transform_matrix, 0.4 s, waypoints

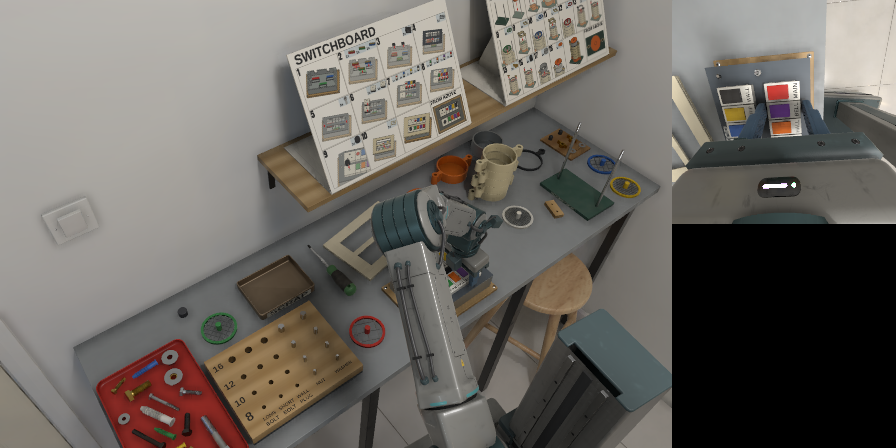R -312 -438 76, -21 -3 -98, -13 99 0, 52. Base. Camera 376 156 1182, -33 -59 -74, -88 48 0
matrix: -0.970 -0.129 -0.205 -0.312 -0.126 0.992 -0.031 -0.438 0.208 -0.004 -0.978 0.076; gripper: 0.052
base: 0.000 0.000 0.000

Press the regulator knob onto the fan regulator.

matrix: -0.968 -0.147 -0.204 -0.306 -0.143 0.989 -0.034 -0.441 0.207 -0.004 -0.978 0.093
